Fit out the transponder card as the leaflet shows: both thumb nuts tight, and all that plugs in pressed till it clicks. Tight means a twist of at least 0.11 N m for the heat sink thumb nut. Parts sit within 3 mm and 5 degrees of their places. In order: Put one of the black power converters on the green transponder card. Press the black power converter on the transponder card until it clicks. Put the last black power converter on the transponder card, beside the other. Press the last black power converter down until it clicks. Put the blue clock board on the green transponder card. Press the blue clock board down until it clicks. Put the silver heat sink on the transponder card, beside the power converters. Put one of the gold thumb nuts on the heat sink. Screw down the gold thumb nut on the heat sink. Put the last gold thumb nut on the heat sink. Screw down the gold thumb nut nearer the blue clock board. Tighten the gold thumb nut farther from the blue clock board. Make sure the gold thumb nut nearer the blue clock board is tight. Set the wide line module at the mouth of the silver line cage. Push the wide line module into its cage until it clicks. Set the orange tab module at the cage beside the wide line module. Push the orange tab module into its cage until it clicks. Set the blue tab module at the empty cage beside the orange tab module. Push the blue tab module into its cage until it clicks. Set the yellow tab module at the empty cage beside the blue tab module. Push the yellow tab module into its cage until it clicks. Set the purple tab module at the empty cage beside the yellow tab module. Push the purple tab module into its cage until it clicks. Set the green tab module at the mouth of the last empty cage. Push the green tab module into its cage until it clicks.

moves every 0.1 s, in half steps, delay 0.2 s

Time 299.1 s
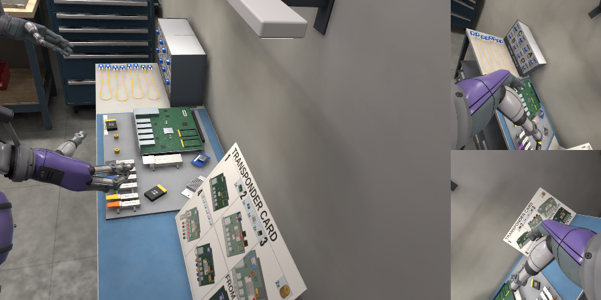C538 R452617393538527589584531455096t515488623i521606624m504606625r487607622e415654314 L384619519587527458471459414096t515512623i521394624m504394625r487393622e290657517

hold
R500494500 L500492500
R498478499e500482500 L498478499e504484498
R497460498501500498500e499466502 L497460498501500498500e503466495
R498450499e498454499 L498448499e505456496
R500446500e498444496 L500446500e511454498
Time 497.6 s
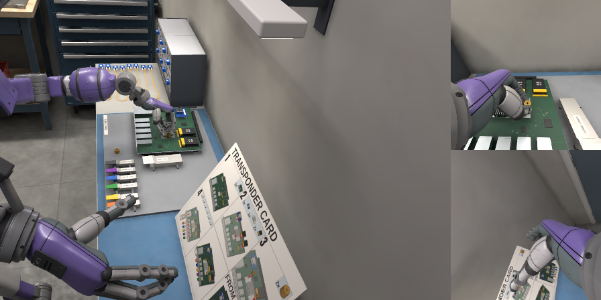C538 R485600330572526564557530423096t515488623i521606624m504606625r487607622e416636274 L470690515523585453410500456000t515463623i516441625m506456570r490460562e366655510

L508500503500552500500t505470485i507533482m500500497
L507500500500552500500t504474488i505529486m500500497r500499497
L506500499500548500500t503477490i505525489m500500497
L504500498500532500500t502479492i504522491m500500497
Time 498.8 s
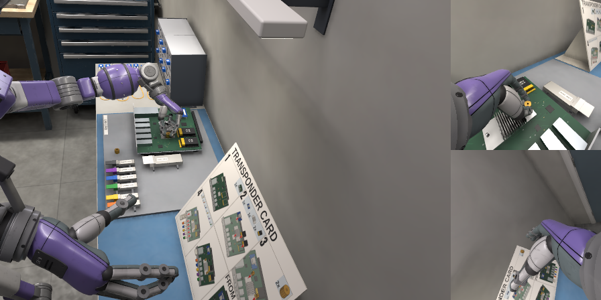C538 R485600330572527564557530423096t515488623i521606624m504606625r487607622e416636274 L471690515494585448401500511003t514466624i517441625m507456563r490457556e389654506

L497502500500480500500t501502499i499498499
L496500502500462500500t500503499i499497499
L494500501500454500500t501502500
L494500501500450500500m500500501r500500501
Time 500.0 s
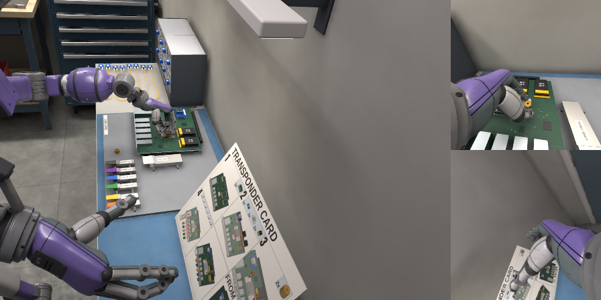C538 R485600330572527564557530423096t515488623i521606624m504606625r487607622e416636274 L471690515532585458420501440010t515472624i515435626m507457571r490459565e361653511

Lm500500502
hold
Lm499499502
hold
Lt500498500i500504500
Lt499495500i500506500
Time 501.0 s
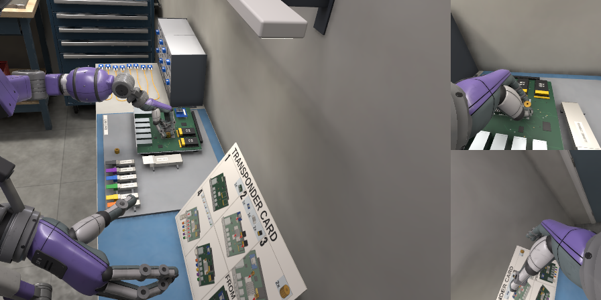C538 R485600330572527564557530423096t515488623i521606624m504606625r487607622e416636274 L470690515532585458420500440005t515467624i515439626m506456575r490460566e361652511

L500500500500506500500t503471487i506531484r500500497
L502500501500520500500m500500497
L503500502500534500500t504468485i507533482m500500497r500500497
L503500502500544500500t504469485m500500497r500500497
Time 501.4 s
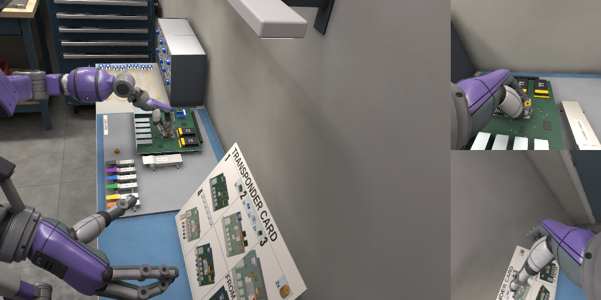C538 R485600330572527564557530423096t515488623i521606624m504606625r487607622e416636274 L471690515528585455415500447001t515465623i516442625m506456572r490460563e362653511

L503500502500548500500t503472487i506529485m500500497
L504500501500550500500t502476490i505526488m500500497r500500497
L504500501502552501500t501480492i504522490m500500497
L506500499502552501500t500483493i503519492m500500497r500499497
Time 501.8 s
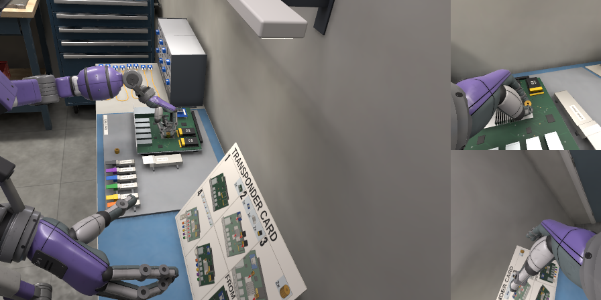C538 R485600330572527564557530423096t515488623i521606624m504606625r487607622e416636274 L471690515512585448402500478002t516465624i516442625m506456568r490460560e373656509

L504500498500548500500t500486495i503517494m500500497
L501498498500532500500t499487496i502515495m500500497
Lt500484494i503517493r500499499
L498500499t500485495m500499498
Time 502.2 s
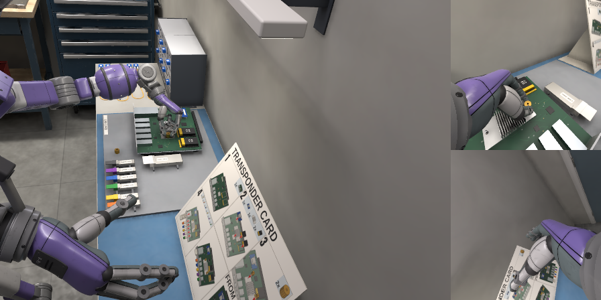C538 R485600330572527564557530423096t515488623i521606624m504606625r487607622e416636274 L471690515494584447401500511003t516466624i516442625m506456565r490459557e389653506

Lt499487496i502514495r499499499
Lt500490497i502511496
L498500499500498500500t500496499i501504499m500501500r500500501
Lt500500499i500499500m500501501r501501501
L497500500500496500500t500501500i500499500
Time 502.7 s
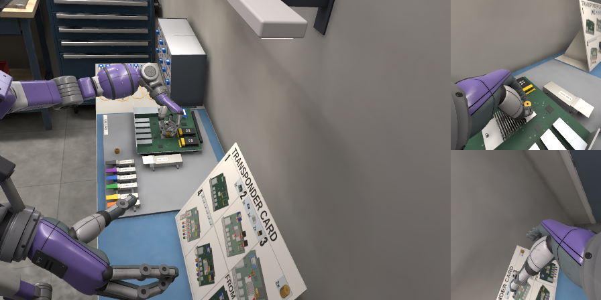C538 R485600330572527564557530423096t515488623i521606624m504606625r487607622e416636274 L471690515494585447401500512004t516467624i516442625m506455563r489458556e389653506

L499500502502492501500t500502500i499499500
L496500502502478501500t500502500i499498500
L496502502500462500500t500503500i499497500
L494502501500454500500i500497500
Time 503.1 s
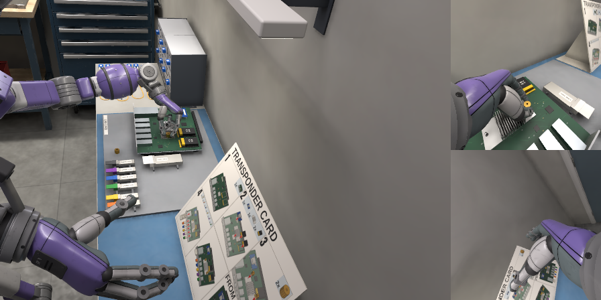C538 R485600330572527564557530423096t515488623i521606624m504606625r487607622e416636274 L471690515496585447400500507006t516469624i515439626m506456564r490458557e385655507

L494500501500450500500t500501500i500497500m500500502r500500502
L494498498501448498500m500501505r500501505
L495500497500448500500m500501504r500501506
L495500497498450499500m500502505r500501506
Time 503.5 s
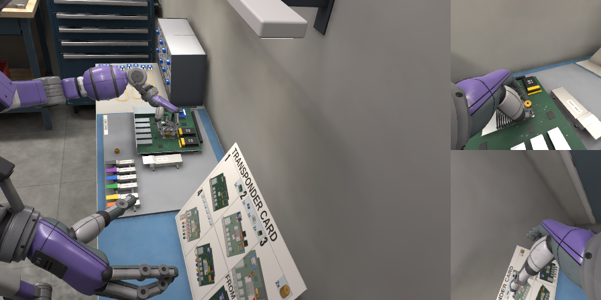C538 R485600330572527564557530424096t515488623i521606624m504606625r487607622e416636274 L471690516514585449404500472010t516471624i515436626m506456565r490459558e369655510

L497500498498454499500m500502504
L498498499498472499500r500500503e481484506
L500498500498488499500m500500502
L500500500
